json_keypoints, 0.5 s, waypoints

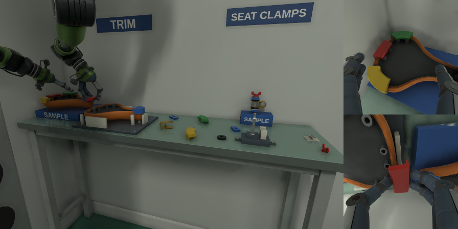R 502 90 111, 34 2 -94, 6 100 5, 29, tips 0 -23 145, 12 23 146, -12 22 146. L 509 304 145, 77 26 -58, 24 -96 -12, 126, tips 0 75 145, 12 -74 147, -12 -74 147. Base. Camera -316 -476 285, 94 21 -28, 21 -98 0
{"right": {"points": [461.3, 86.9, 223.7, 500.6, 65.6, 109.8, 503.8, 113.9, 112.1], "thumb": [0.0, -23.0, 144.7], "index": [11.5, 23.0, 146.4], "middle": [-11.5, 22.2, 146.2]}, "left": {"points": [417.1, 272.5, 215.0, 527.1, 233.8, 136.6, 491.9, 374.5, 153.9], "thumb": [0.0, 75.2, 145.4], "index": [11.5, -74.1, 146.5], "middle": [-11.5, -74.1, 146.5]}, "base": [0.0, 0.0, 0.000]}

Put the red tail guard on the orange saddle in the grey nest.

{"right": {"points": [454.3, 100.4, 223.2, 494.1, 86.9, 109.6, 496.2, 119.8, 111.2], "thumb": [0.0, -14.4, 142.4], "index": [11.5, 16.1, 144.4], "middle": [-11.5, 14.1, 144.1]}, "left": {"points": [417.3, 272.6, 214.9, 527.2, 233.9, 136.5, 492.0, 374.7, 153.8]}, "base": [0.0, -0.1, 0.000]}
